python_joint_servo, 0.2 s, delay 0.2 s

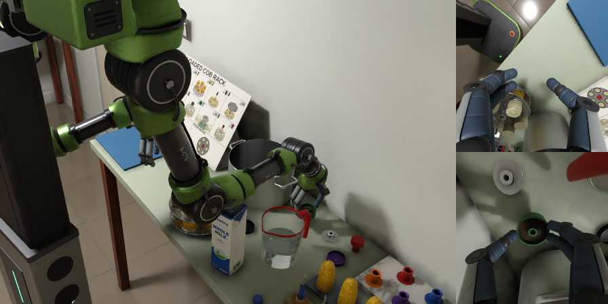R joints 6 12 81 -12 -55 -161, 604 -291 926, 0 0 -100, -93 36 0, 46, tips 0 -31 145, 12 33 147, -12 31 147. L joints -24 -21 128 -32 -82 -129, 363 160 1004, 1 0 -100, 87 50 1, 48, tips 0 33 145, 12 -32 146, -12 -32 147. Torso joints 784. Base. Camera -398 -859 1902, 61 55 -57, 69 -72 3
right.servo_j([0.098, 0.211, 1.419, -0.208, -0.960, -2.816])
right.gripper.move(0.046)
right.move_thumb(0.000, -0.031, 0.145)
right.move_index(0.012, 0.033, 0.147)
right.move_middle(-0.012, 0.031, 0.147)
left.servo_j([-0.413, -0.367, 2.238, -0.551, -1.424, -2.253])
left.gripper.move(0.048)
left.move_thumb(0.000, 0.033, 0.145)
left.move_index(0.012, -0.032, 0.146)
left.move_middle(-0.012, -0.032, 0.147)
torso.move(0.784)
base.move(0.000, 0.000, 0.000)

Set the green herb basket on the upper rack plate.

right.servo_j([0.050, 0.158, 1.768, -0.164, -1.244, -2.902])
right.gripper.move(0.032)
right.move_thumb(0.000, -0.018, 0.142)
right.move_index(0.012, 0.021, 0.145)
right.move_middle(-0.012, 0.021, 0.145)
left.servo_j([-0.414, -0.368, 2.239, -0.552, -1.423, -2.252])
left.move_index(0.012, -0.031, 0.146)
